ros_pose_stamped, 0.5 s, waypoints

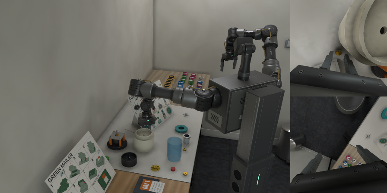R 517 -326 382, 0 0 -100, 0 100 0, 110. L 457 402 38, -14 9 -99, 5 100 8, 35. Base. Camera -1043 1169 1092, 81 -41 -42, -45 -89 0
right_pose: {position: {x: 0.5173, y: -0.3263, z: 0.3818}, orientation: {x: 0.000, y: -1.000, z: 0.000, w: 0.000}}
right_gripper: {position: 0.1100}
left_pose: {position: {x: 0.4573, y: 0.4021, z: 0.0380}, orientation: {x: -0.024, y: -0.996, z: -0.043, w: 0.069}}
left_gripper: {position: 0.0346}
base: {forward: 0.0000, left: 0.0000, turn_left: 0.000}

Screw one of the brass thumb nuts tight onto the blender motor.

right_pose: {position: {x: 0.5174, y: -0.3261, z: 0.3818}, orientation: {x: 0.000, y: -1.000, z: 0.000, w: 0.000}}
left_pose: {position: {x: 0.4544, y: 0.4043, z: 0.0176}, orientation: {x: -0.024, y: -0.996, z: -0.043, w: 0.069}}
base: {forward: 0.0001, left: 0.0000, turn_left: 0.000}
